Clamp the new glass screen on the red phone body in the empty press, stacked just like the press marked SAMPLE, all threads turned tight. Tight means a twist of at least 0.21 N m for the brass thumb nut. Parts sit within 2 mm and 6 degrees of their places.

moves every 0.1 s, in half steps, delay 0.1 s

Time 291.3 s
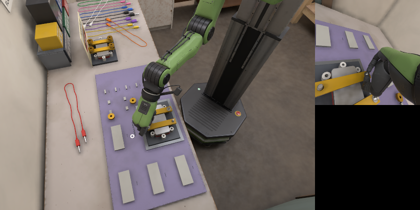C560 R493669323499600499453499412003t518533607i519558608m507544568r490542560e544623406

hold
Rt500501499i501497498
Rt500501500i500499500
Rt500499500i500501500
Rt500497500i500502500
Rt500496500i500504500
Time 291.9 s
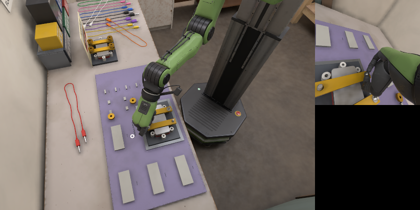C560 R493669323499600499453499412003t518532607i519558608m507544568r490542560e544623406

Rt500496500i499507500m500500503r500499502
Rm500500504r500499504
Rm500500505r500499505
hold
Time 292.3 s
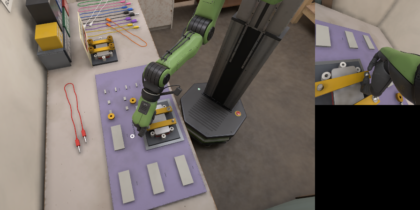C560 R493669323499600499453499412011t518528607i518565608m507544571r490541563e544623406

hold
R500492500t499500500m500500501r500500501
R500484500
R500472500
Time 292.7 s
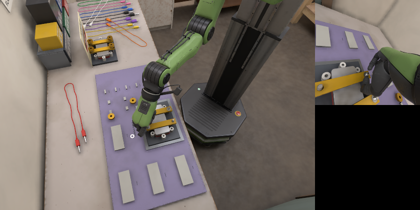C560 R493668323499600499453499412012t518528607i518566608m507544574r490540566e544623406

R502466499
R502474499
hold
hold
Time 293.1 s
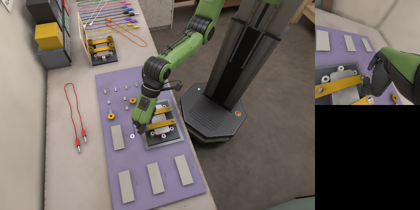C560 R493663323499600499453499412012t517528607i518566608m507544574r490540566e544623405

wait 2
B501500499
B510500494
B524500484
B535499476
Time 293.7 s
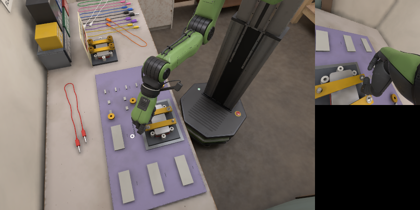C560 R492663323499600499453498412012t517528607i518566608m507544574r490540566e543623404

R491508494 B536499474
R494504499 B527499482
R504496502
hold
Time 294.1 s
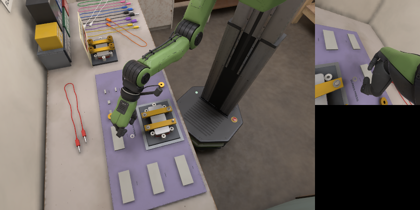C560 R474664320500600499447499415012t517528607i518566608m507544574r490540566e532623399

hold
hold
hold
hold
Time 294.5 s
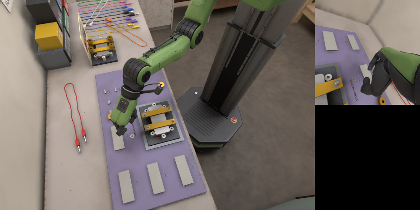C560 R476663320499600499447498415012t517528607i518566608m507544574r490540566e532623399

hold
hold
R503506501t500499500i499502500
R502518499
